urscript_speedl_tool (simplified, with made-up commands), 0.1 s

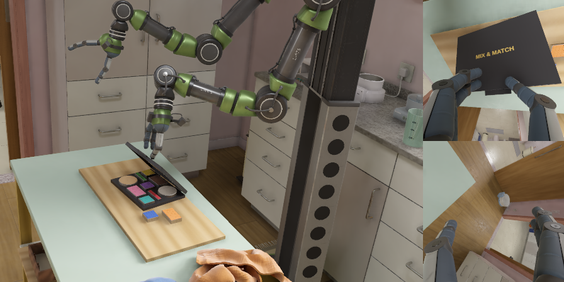R -413 531 1766, -76 64 -14, -65 -75 11, 126, tips 0 -75 146, 12 74 147, -12 74 147. L -133 709 1464, -22 97 6, 29 12 -95, 41, tips 0 29 145, 12 -28 147, -12 -28 147. Camera 871, 4 41 91, 100 -9 0

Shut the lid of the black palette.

right: speedl(in_tool([-0.001, 0.000, 0.000, 0.00, 0.00, 0.00]), a=5)
right: rq_move(0)
right: set_thumb([0.000, 0.000, 0.000])
right: set_index([0.000, 0.000, 0.000])
right: set_middle([0.000, 0.000, 0.000])
left: speedl(in_tool([-0.096, 0.036, 0.123, -0.17, 0.31, 0.00]), a=5)
left: rq_move(172)
left: set_thumb([0.000, 0.000, 0.000])
left: set_index([0.000, 0.000, 0.000])
left: set_middle([0.000, 0.000, 0.000])
